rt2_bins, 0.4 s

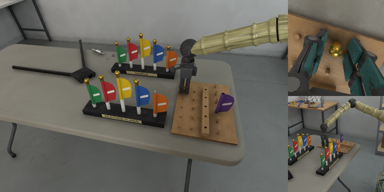R 819 -379 775, 0 0 -100, 75 -66 0, 38. Camera 235 129 1394, 68 -31 -66, -45 -89 -5

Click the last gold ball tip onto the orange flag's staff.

0 128 128 128 128 128 128 255
